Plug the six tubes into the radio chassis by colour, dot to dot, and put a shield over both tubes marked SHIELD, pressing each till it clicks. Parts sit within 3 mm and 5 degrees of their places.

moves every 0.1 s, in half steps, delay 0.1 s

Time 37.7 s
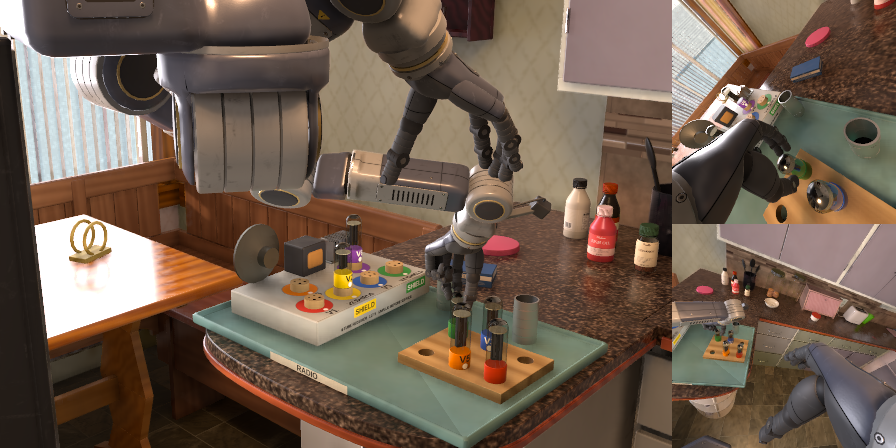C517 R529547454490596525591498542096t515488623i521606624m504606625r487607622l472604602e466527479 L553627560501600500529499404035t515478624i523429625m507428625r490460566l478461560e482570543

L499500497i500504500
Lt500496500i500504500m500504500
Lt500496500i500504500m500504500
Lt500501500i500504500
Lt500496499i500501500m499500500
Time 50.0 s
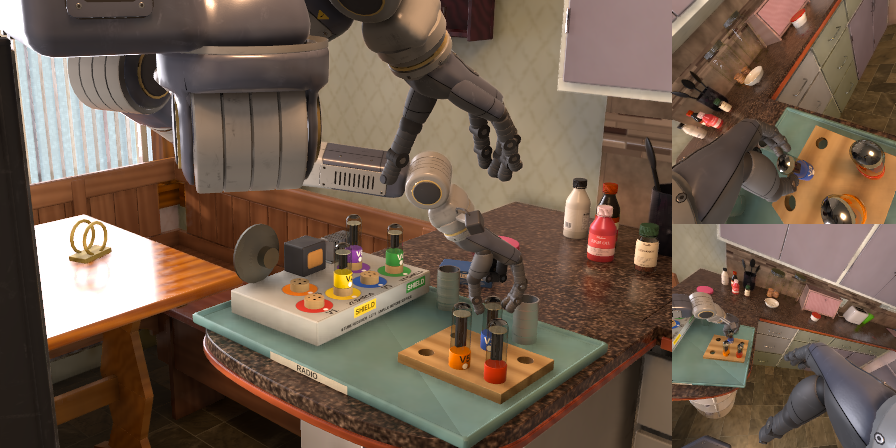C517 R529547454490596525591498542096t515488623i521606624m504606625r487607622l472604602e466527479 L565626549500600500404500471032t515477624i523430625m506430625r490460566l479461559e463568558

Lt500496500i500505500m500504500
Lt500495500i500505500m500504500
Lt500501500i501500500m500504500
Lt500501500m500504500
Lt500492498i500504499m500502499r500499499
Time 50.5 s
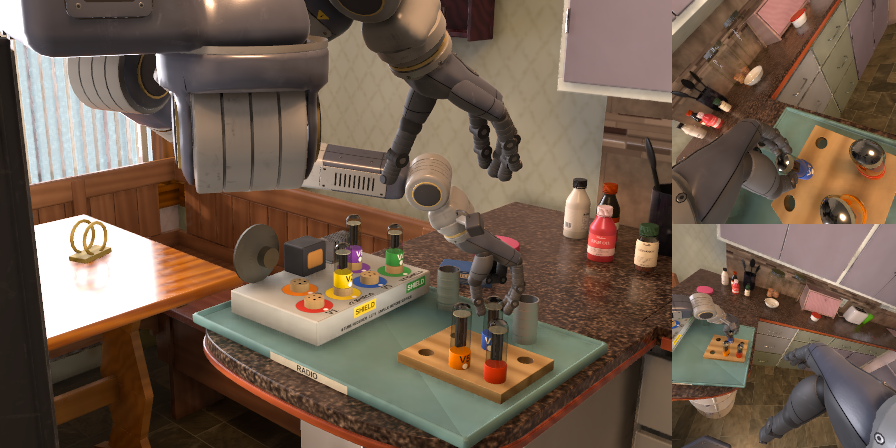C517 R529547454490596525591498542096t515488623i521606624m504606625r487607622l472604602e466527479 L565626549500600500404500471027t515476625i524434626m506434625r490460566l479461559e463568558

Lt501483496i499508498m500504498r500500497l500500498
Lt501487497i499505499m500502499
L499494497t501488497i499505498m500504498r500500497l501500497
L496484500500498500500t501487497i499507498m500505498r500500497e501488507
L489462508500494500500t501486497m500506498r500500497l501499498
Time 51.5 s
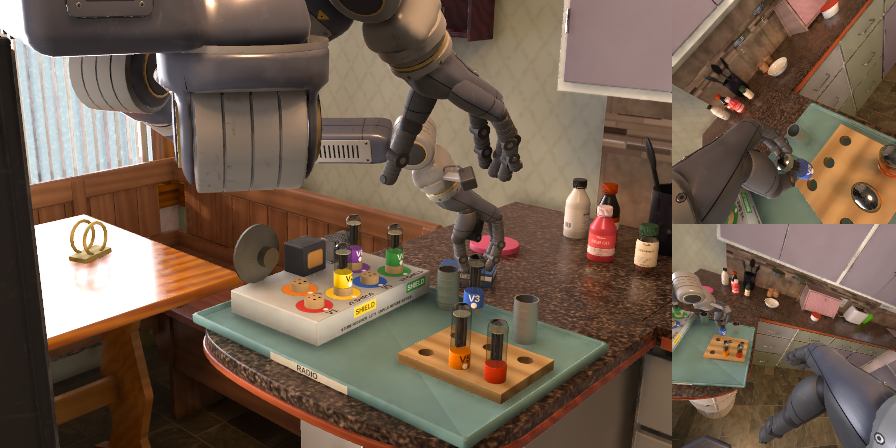C517 R529547454490596525591498542096t515488623i521606624m504606625r487607622l472604602e466527479 L556610558500600500413500452023t515473624i524434625m506434625r490460559l479460553e457564563

L437486568502454501500t502482494i498510497m500508497e461502508
L437496568500454500500t502481494i499511497r500499499l500499499e463506505
L437498568500454500500t501484496i499510498m500507498l500499499e464508503
L436498569499454502500t501487497i499509498m500506498r499499499e468508500
L436498569499456502500t501484496m500507498r499499499e472504500
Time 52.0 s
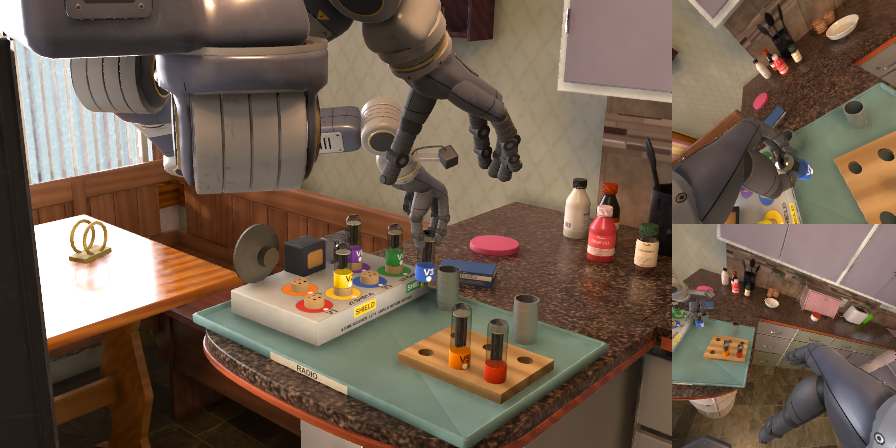C517 R529547454490596525591498542096t515488623i521606624m504606625r487607622l472604602e466527479 L539607578500600500442500419023t515472624i524434626m506434625r490459557l478458551e445565565

L437500568502456501500t501487497i499508498m500506498r499498499e475502500
L438500566502456501500e479502500
L441500561502458501500e484502500
L452502549502466501500e488502500
L464504535500476500500
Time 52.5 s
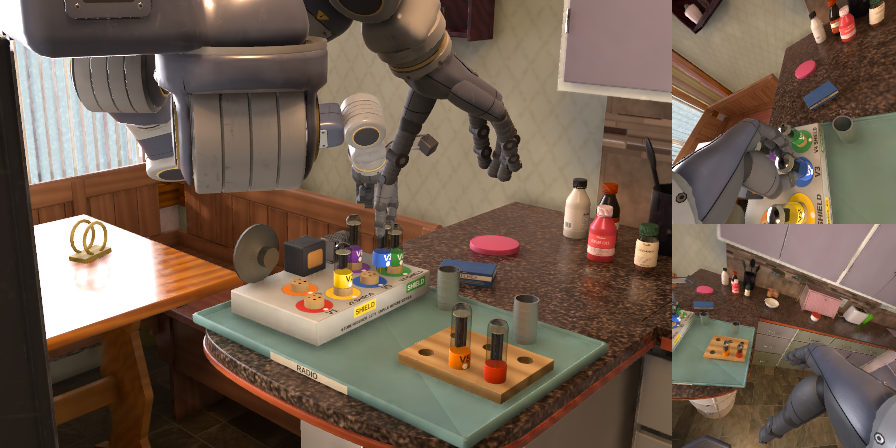C517 R529547454490596525591498542096t515488623i521606624m504606625r487607622l472604602e466527479 L522608597500600500480500402023t515473624i524435626m506434625r490457556l478458551e438566565

L479508521500486500500
L491510509502492501500
L497506501
L497502496
L498500495
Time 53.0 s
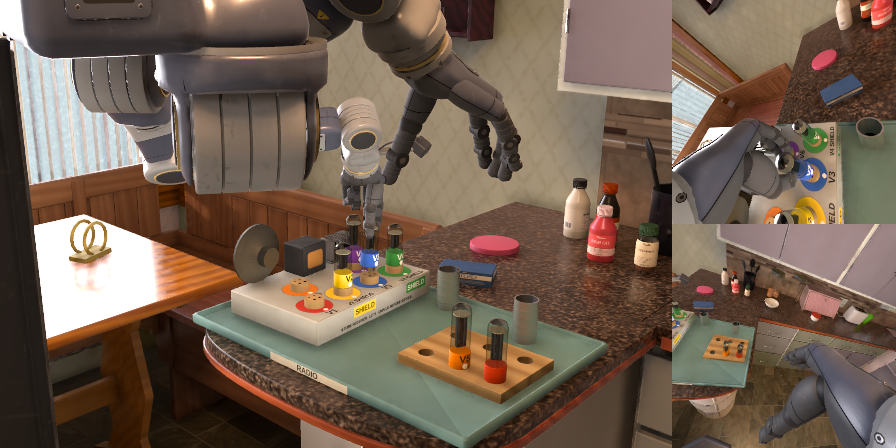C517 R529547454490596525591498542096t515488623i521606624m504606625r487607622l472604602e466526479 L518610601500600500490500401023t515473624i524435626m506435625r490457556l478458551e437567564

hold
hold
L499498497
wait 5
L497498496499502497500
L497500496500502496500
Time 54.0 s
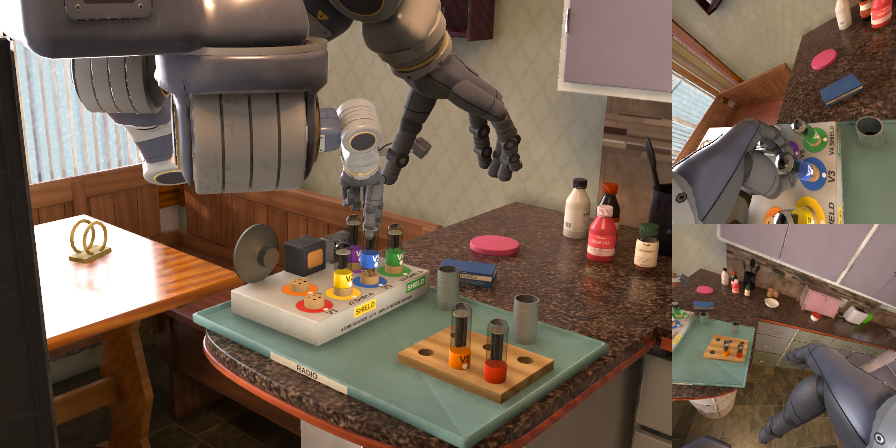C517 R529547454490596525591498542096t515488623i521606624m504606625r487607622l472604602e466526479 L518610601500600500489500401023t515473624i524435626m506435625r490457556l478458551e437567564

L497500496502502497500
L497500496
L499500497501500498500
L499500497
L498502499
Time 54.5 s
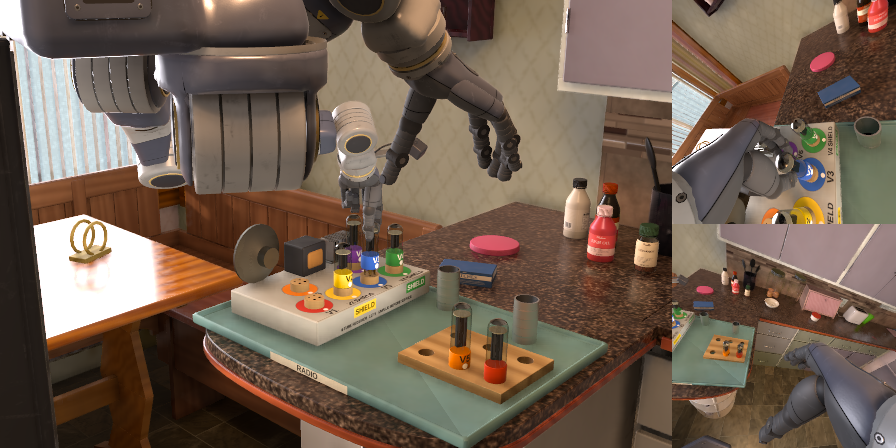C517 R529547454490596525591498542096t515488623i521606624m504606625r487607622l472604602e466526479 L518611601502600501488501401023t515473624i524435626m506435625r490457556l478458551e435568564

L498502499
L497502496
L497502496
L499502497
hold
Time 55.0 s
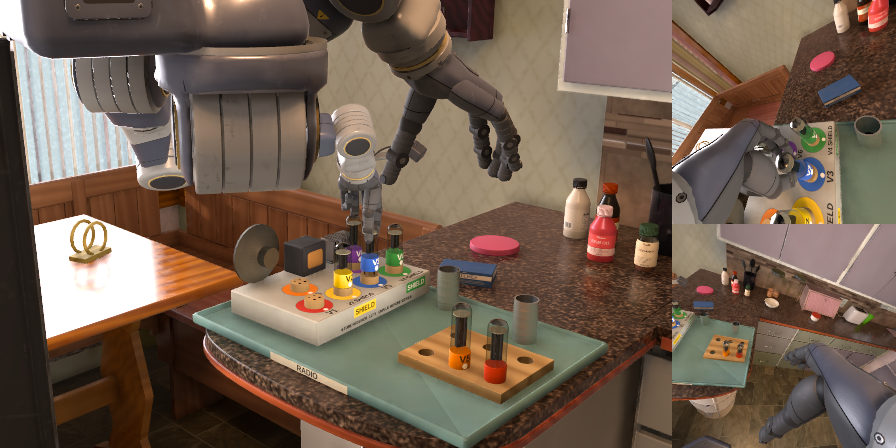C517 R529547454490596525591498542096t515488623i521606624m504606625r487607622l472604602e466526479 L517612601503600501488501401023t515473624i524435626m506435625r490457556l478458551e435569563

hold
hold
L498504495t502479494i497512496m500509497
L497512496t503473490i497515494m500512495
L499516497t503472490
L499514497t503471490i498516495m499513495
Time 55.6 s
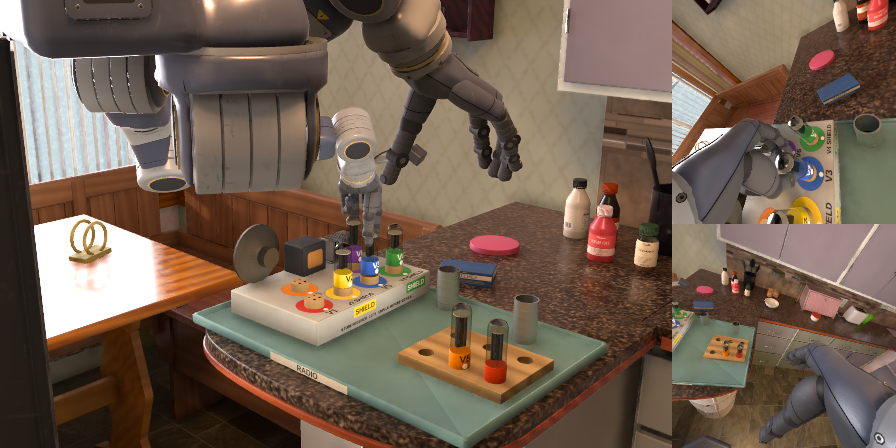C517 R529547454490596525591498542096t515488623i521606624m504606625r487607622l472604602e466526479 L517614601502600501488501401022t515472624i524435625m506435625r490457556l478458551e435570562

L499518497t503469489i498517495m499514495
L499522497t504466486i497519493m499515494
L499524497t505462483i496521492m500517493
L499524497t505460482m500518492
L499516497e497498501
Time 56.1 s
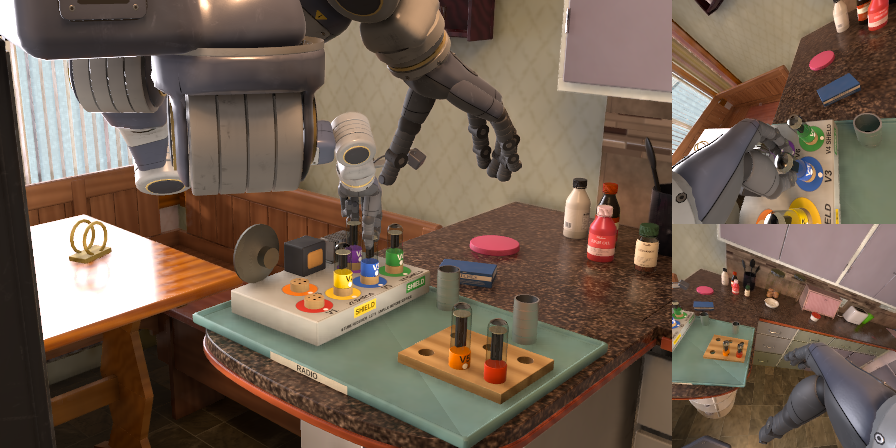C517 R529547453490596525591498542096t515488623i521606624m504606625r487607622l472604602e466527479 L518615601503600502488502401022t515472624i524436625m506436624r490457556l478458551e435570562

L499508497
L499502497
L499496497
L497492496
L497492496
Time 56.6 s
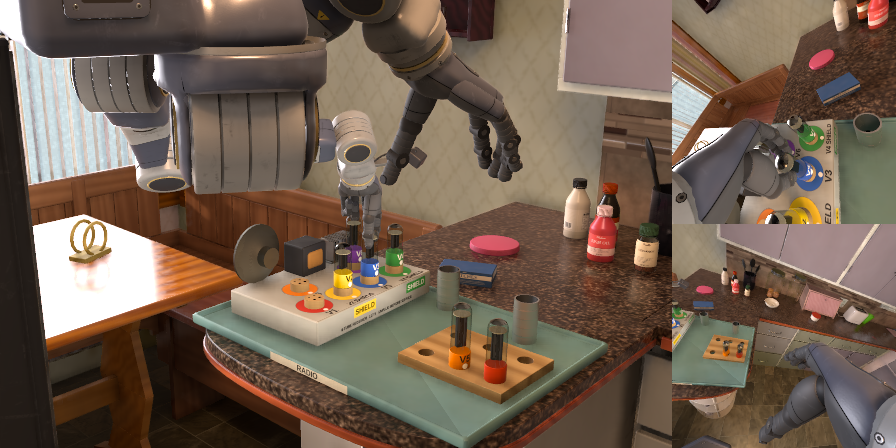C517 R529547454490596525591498542096t515488623i521606624m504606625r487607622l472604602e466527479 L518615601502600501488501401022t515472624i523435625m507435625r490457556l478458551e435569563

L499492497t504464484i498519493m499517493
Lt505460481i498521492m498518491
hold
L499492497
Lt504469488i497516495m501514494
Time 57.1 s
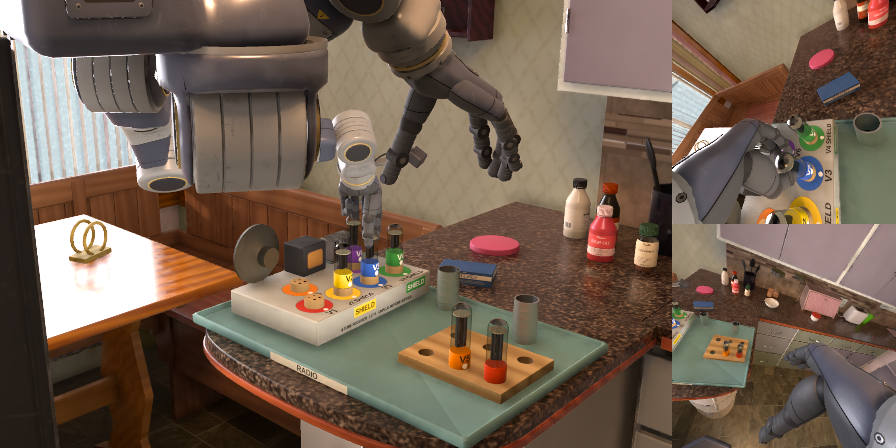C517 R529547454490596525591498542096t515488623i521606624m504606625r487607622l472604602e466526479 L518615601502600501488501401021t515472624i524436625m505436625r490457556l478458551e435569563

L499496497t501489497i499505498m501505498
L499498497t500501500i500499500m500499500
Lt500502500i500498500m499498500
Lt500503500i500497500m500497500
Lt500503500i500496500m500496500
Lt500509500i500491500m501490500r500502504l500502504
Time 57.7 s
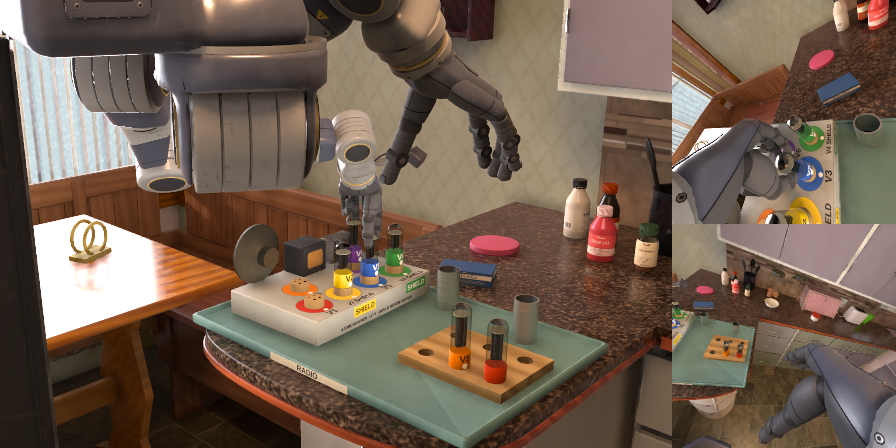C517 R529547454490596525591498542096t515488623i521606624m504606625r487607622l472604602e466526479 L518614601503600501488501401027t515475625i524433625m505433625r490457556l478458551e435570563

Lt500507500m501493500r500501504l500501503
Lt500504500i499495500r500502507l501502506
Ll501500503
L497498496r500500504l500500503
L497490496r500500502l500500502
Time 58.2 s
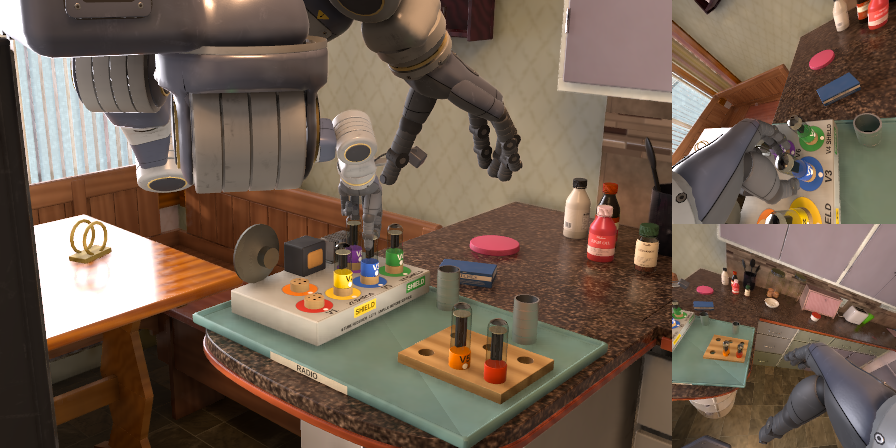C517 R529547454490596525591498542096t515488623i521606624m504606625r487607622l472604602e466526479 L518614601503600501488501401043t514482625i524424626m506425625r490460563l478460557e435570563

L500478496r500500502
L503460490500502500500
L506448481500504500500r500500502l501500501e507478513
L515456460500508500500e512482511
L526474441499514502500e519494504
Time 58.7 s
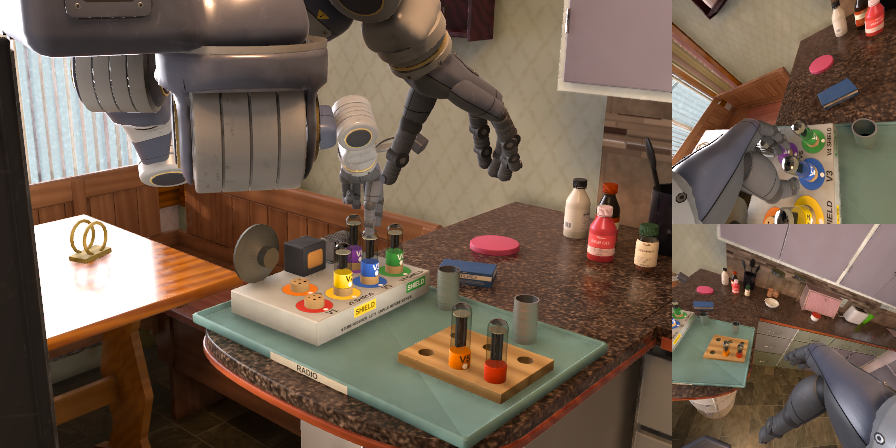C517 R529547454490596525591498542096t515488623i521606624m504606625r487607622l472604602e466526479 L518607599503600501487501401042t514482625i524424626m506425625r490459565l478460559e435567564

L534488423499518502500l500501501e526502499
L542496409500520500500e531504497
L543500403500522500500e537504495
L543498403499522502500e542504494
L543498403499522502500e549502491
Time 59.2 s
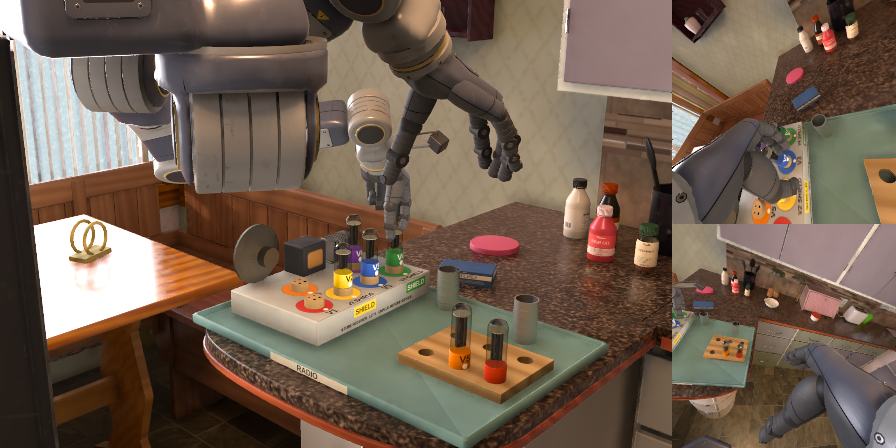C517 R529547454490596525591498542096t515488623i521606624m504606625r487607622l472604602e466526479 L528604578502600500470501405042t514482625i524424626m506425625r490459566l478461560e442567564

L543500403499522502500e552502490
L543498403500522500500e555500487
L544500405500522500500e557498484
L543508407500522500500e557500479
L540520408500520500500e555504476
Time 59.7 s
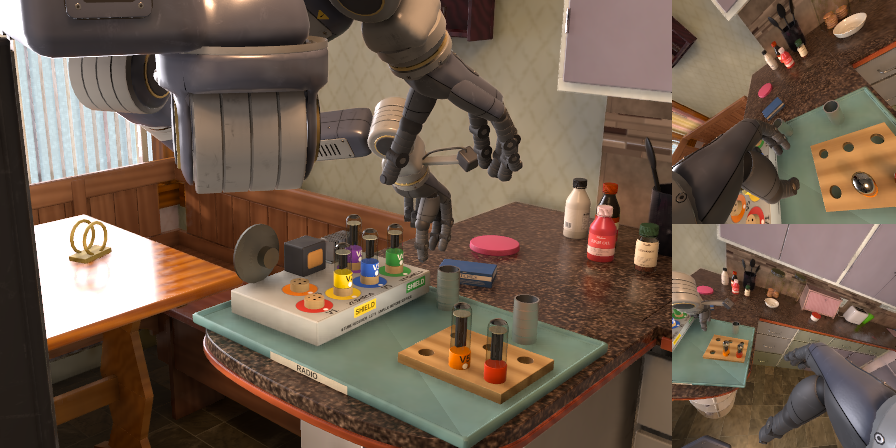C517 R529547454490596525591498542096t515488623i521606624m504606625r487607622l472604602e466527479 L542604549501600500449500414042t514482625i524424626m506425625r490459566l478461560e460567560

L534532423500516500500
L526540441500514500500
L513532464500508500500
L505518482500504500500
L501508494
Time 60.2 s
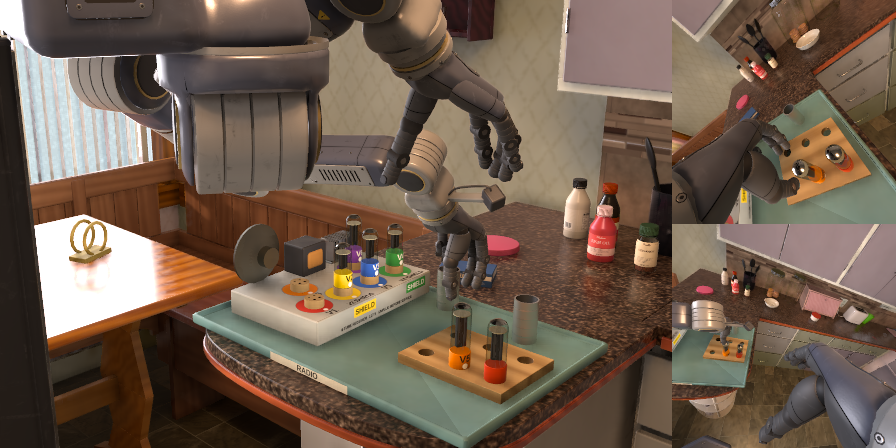C517 R530547453490596525591498542096t515488623i521606624m504606625r487607622l472604602e466527479 L550612534500600500439500421042t514482625i524424626m506425625r490459566l478461560e467570555

hold
hold
hold
L497508496
L497518496
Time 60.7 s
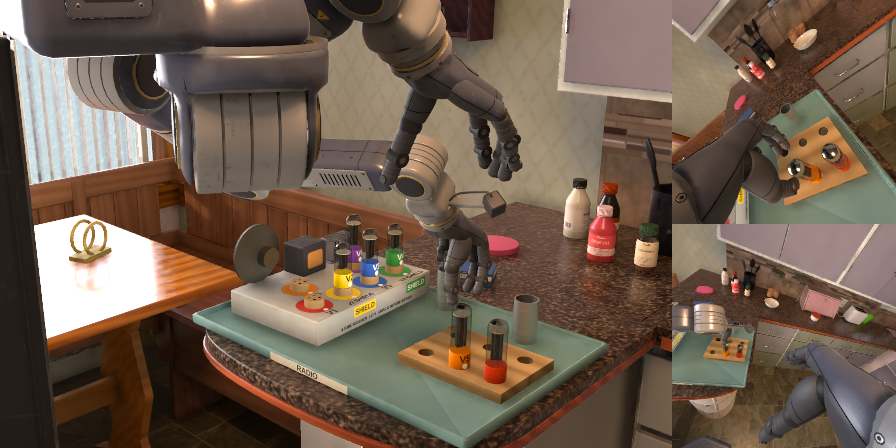C517 R529547454490596525591498542096t515488623i521606624m504606625r487607622l472604602e466527479 L550613533500600500438500421042t514482625i524424626m506425625r490459566l478461560e467570555

L499526497
L499530497t501495500i500504500m500504500
L499526497t501494500i500505500e499504497
L499518497i500505500m500505500
L498510499t500495500i500505500m500505500
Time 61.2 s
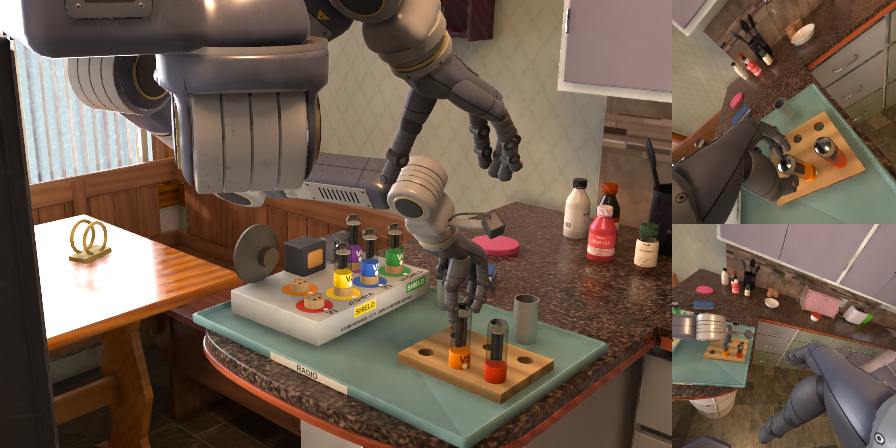C517 R529547454490596525591498542096t515488623i521606624m504606625r487607622l472604602e466527479 L550621533500600500438500421034t515478625i524428626m506428625r490459566l478461560e466572553

Lt500496500i500505500
L499500497t500495500i500505500m500504500
L499500497t500495500i500506500m500505500
Lt500500499i500501500
Lt500492498i500503499m500502499r500500499l501500499
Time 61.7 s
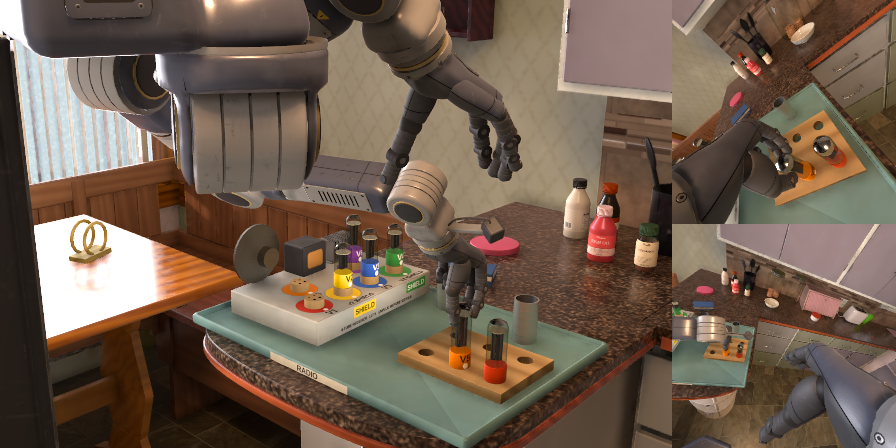C517 R529547454490596525591498542096t515488623i521606624m504606625r487607622l472604602e466527479 L550622533500600500438500421025t515474625i524434626m506434625r490459566l478461560e466573553

Lt501484496i499506498m500504498r500500497l501500497
Lt501480494i499508497m500506497
Lt502482495r500500497l501500497
L499496497t502482495i499510497m500508497r500500497l501499497
L499490497m500509497
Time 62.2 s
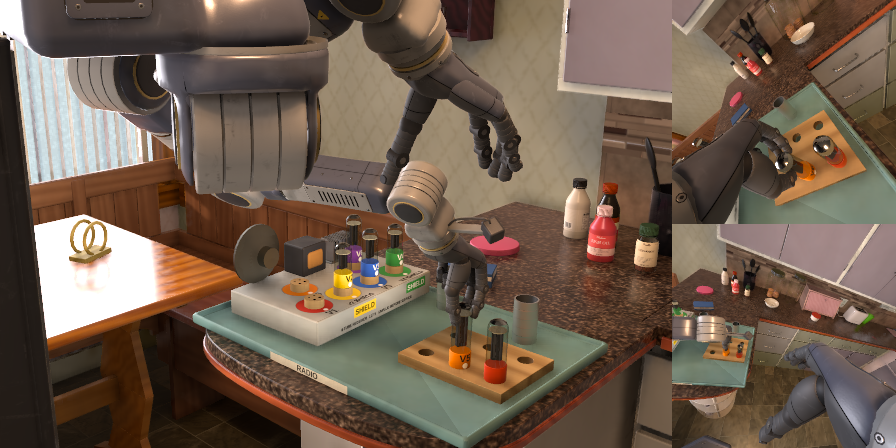C517 R529547454490596525591498542096t515488623i521606624m504606625r487607622l472604602e466527479 L550622533500600500438500421023t515472624i524434625m506434625r490460563l479461557e466573553

L498474499t502482495r500500497l500500498
L495458502500498500500r500500497l500500498
L485440510500496500500t502481494l500500498
L477426517500496500500i498511497r500499497l500499498e494474522
L465420529500494500500e486470529
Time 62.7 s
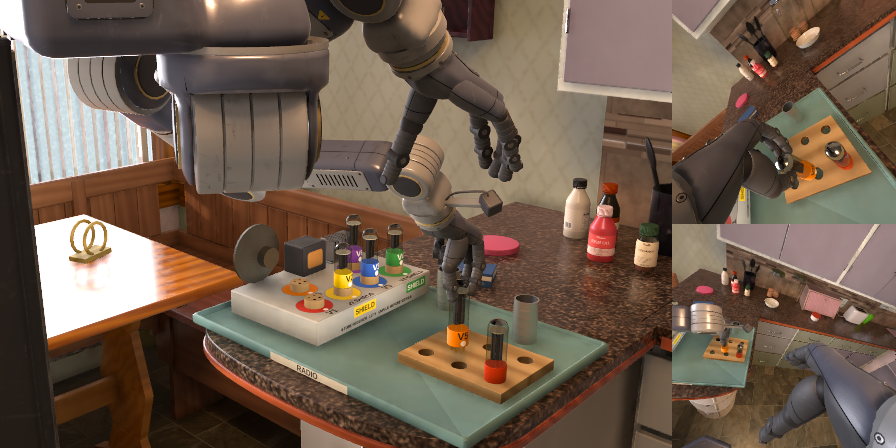C517 R529547453490596525591498542096t515488623i521606624m504606625r487607622l472604602e466527479 L548611535500600500440500420023t515472624i525434625m506434625r490460559l479460553e465571555

L455420539500490500500e476472530
L447422546499488502500t503480494m499510496r500499499l500499499
L442428550501488503500
L439444551502488501500
L438460553500488500500m500509497r500499499l500499499e445490520
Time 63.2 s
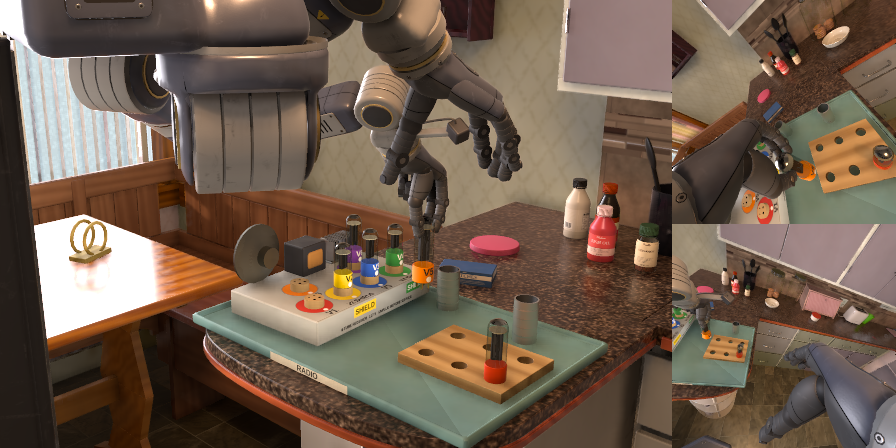C517 R529547454490596525591498542096t515488623i521606624m504606625r487607622l472604602e466527479 L533589549500600500449500414023t516472624i524434625m506434625r490458557l478459551e455564564

L438478553500488500500e438494516
L440490554500488500500e435502509
L439498551499488502500e436506503
L439498551502488501500e436506501
L441498552502486501500e435506498
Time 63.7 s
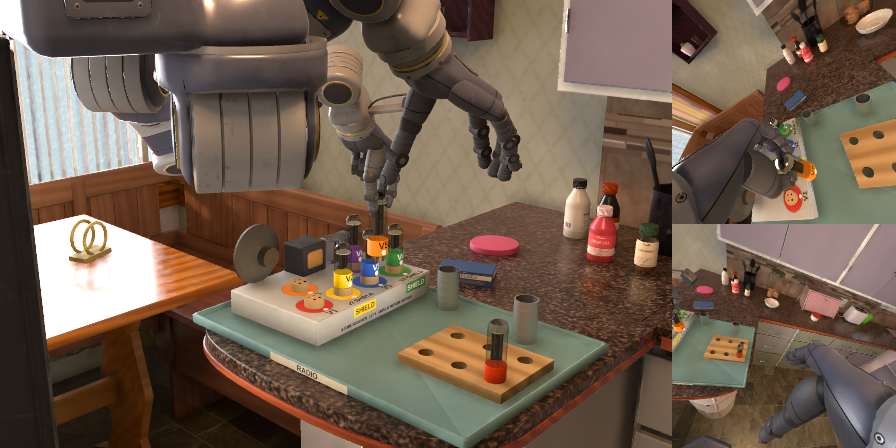C517 R529547454490596525591498542096t515488623i521606624m504606625r487607622l472604602e466527479 L516587565500600500459500409023t516472624i524434625m506434625r490458556l478458551e436564566

L440500554500486500500e435504493
L438504553500488500500e433506488
L439512551502488501500e436510483
L439524551502488501500e436514475
L441536552500488500500e437516469
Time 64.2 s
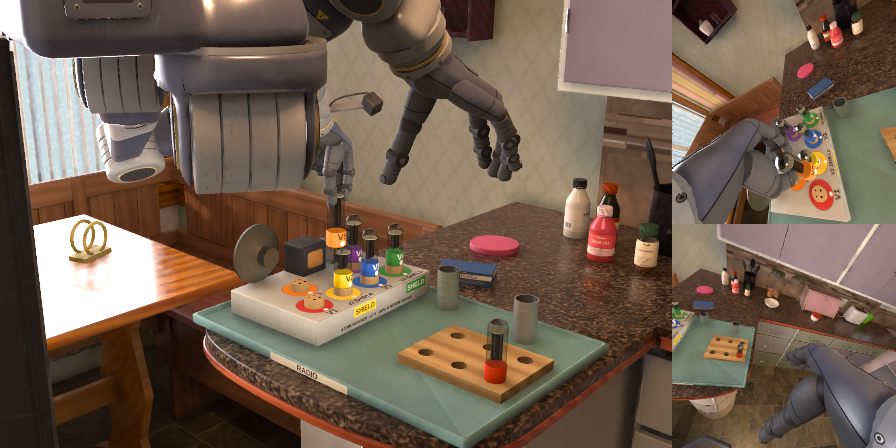C517 R529547454490596525591498542096t515488623i521606624m504606625r487607622l472604602e466526479 L499590580500600500471500404023t516472624i524434625m506434625r490458556l478458551e418567562

L446544548500488500500
L451548542502490501500
L463548530500492500500
L473540519500494500500
L484528512
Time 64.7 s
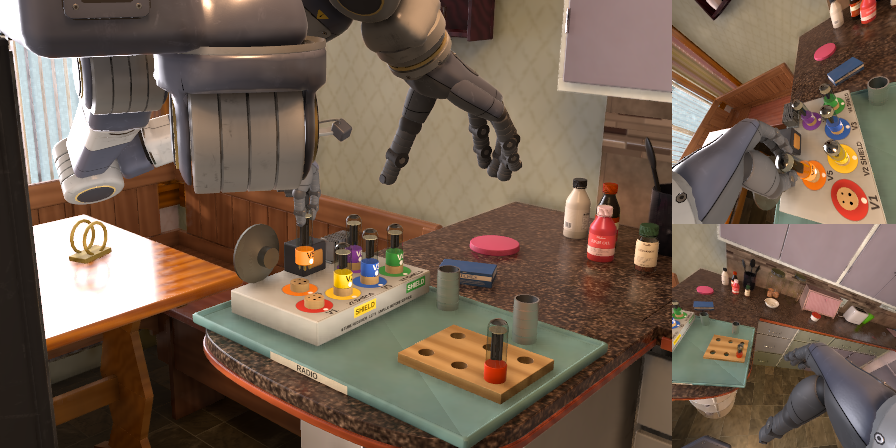C517 R529547454490596525591498542096t515488623i521606624m504606625r487607622l472604602e467526479 L488602590500600499479499402023t516472624i524434625m506434625r490458556l478458551e407571554

L494520503
L497512498e495500497
hold
L499498497
L499498497
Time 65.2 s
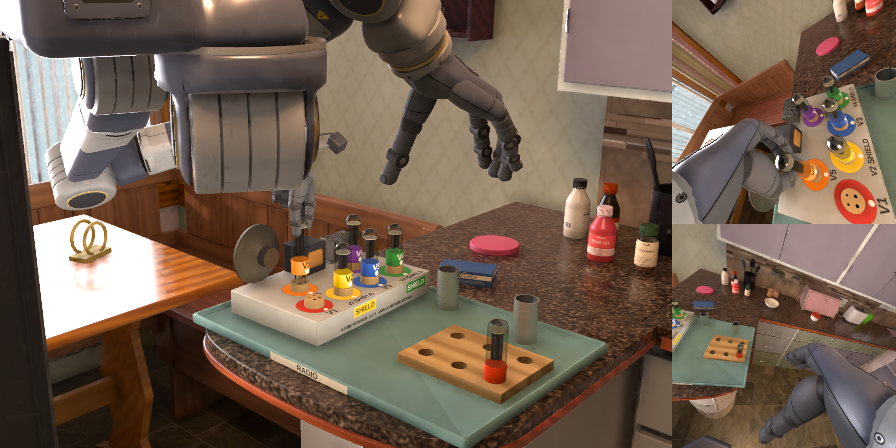C517 R529547454490596525591498542096t515488623i521606624m504606625r487607622l472604602e467526479 L486606592500600500479500402023t516472624i524434625m506434625r490458556l478458551e405573551

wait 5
L497500496503500499500
hold
L498500495
L498502495502498501500
L497504496
